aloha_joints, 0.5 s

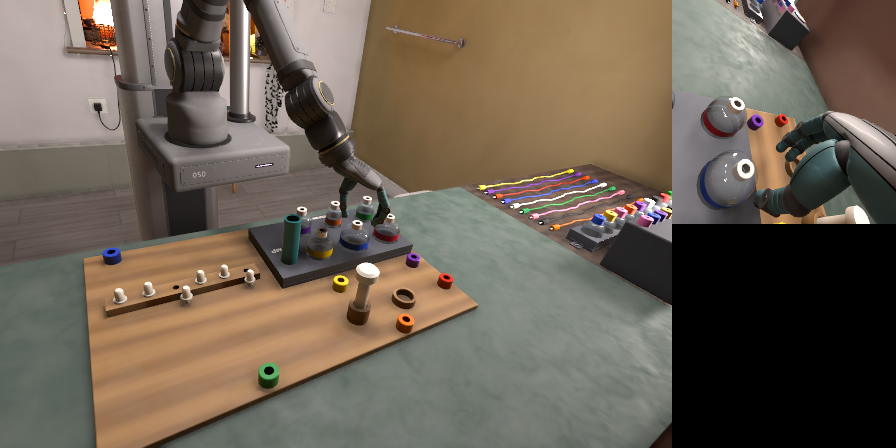R joints -1 24 9 115 67 17 -92, 501 138 849, 2 3 -100, 78 63 4, 43, tips 12 12 104, 18 68 106, 3 67 105. Torso joints 496. Base. Camera 919 -292 1177, -64 57 -51, 60 79 13
[-0.013, 0.415, 0.154, 2.009, 1.166, 0.301, -1.605, 0.54, 0.012, 0.012, 0.104, 0.018, 0.068, 0.106, 0.003, 0.067, 0.105, 0.496, 0.000, 0.000, 0.000]

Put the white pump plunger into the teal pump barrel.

[-0.094, 0.613, -0.122, 1.573, 0.838, 0.510, -1.157, 0.55, 0.012, 0.011, 0.104, 0.017, 0.067, 0.106, 0.003, 0.068, 0.105, 0.496, 0.000, 0.000, 0.000]
